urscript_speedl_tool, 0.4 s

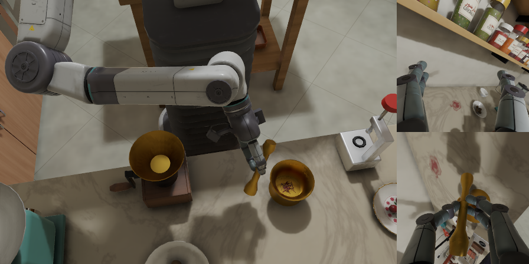R 106 687 281, 33 77 -54, -17 62 77, 7, tips 0 -13 144, 12 13 146, -12 10 146. L 409 306 211, -31 7 -95, -88 -40 26, 126, tips 0 75 145, 12 -74 147, -12 -74 147. Camera 1685, -4 88 48, 100 5 0

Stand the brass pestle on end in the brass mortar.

speedl(in_tool([-0.035, -0.058, -0.030, -0.20, -0.22, 1.43]), a=5) # right
rq_move(255) # right
set_thumb([0.000, 0.000, 0.000]) # right
set_index([0.000, 0.000, 0.000]) # right
set_middle([0.000, 0.000, 0.000]) # right
speedl(in_tool([0.000, 0.000, 0.000, 0.00, 0.00, 0.00]), a=5) # left
rq_move(0) # left
set_thumb([0.000, 0.000, 0.000]) # left
set_index([0.000, 0.000, 0.000]) # left
set_middle([0.000, 0.000, 0.000]) # left
